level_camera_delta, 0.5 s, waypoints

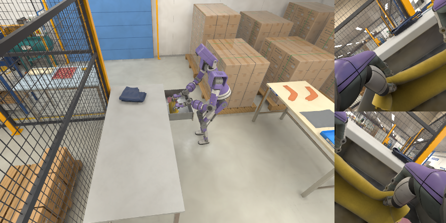R 92 1519 1867, -44 90 -6, -89 -44 -14, 4, tips 15 30 126, 25 48 125, 5 51 125, -12 48 122. L 112 1520 1694, -44 90 -3, 90 44 7, 6, tips 16 -36 124, 22 -56 125, 5 -58 125, -12 -53 122. Base. Camera 2262, 0 68 74, 100 -1 0

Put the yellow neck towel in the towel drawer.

R526540504501501486496t503530490i494489495m500493496r500499500 L527540502500500486494t502479492i499510496m500505498r500501500 B500500500
